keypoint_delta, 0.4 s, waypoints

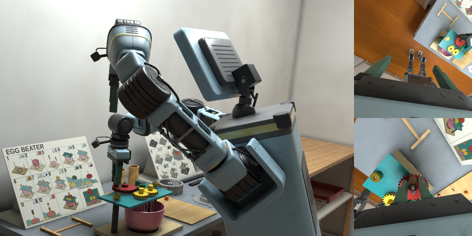R -174 542 1804, 0 100 0, -43 0 90, 28. L -140 212 1436, 0 100 0, 26 0 97, 110. Base. Camera 1544, 1 16 99, 100 -9 0

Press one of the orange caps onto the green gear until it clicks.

R500480500 L500500500 B500500500
